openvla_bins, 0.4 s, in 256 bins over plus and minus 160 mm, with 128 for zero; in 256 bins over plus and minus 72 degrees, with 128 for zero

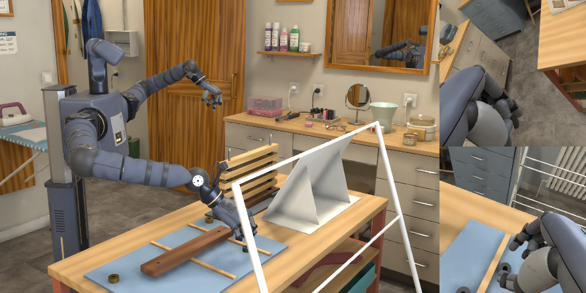R 76 254 1413, 26 78 57, 80 16 -58, 19, tips 15 23 124, 15 70 125, 6 43 75, -10 40 66, -22 39 59. L -30 -171 2208, 3 97 26, -99 -2 17, 0, tips 21 -44 80, 17 -47 124, 6 -44 74, -10 -40 66, -22 -39 60. Base. Camera 687, 0 -97 -26

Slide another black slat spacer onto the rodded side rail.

128 145 132 128 128 128 51 128 128 128 128 128 128 128 128 128 128 128 128 128 128 128 128 128 128 128 128 128 0 128 128 128 128 128 128 128 128 128 128 128 128 128 128 128 128 128 128
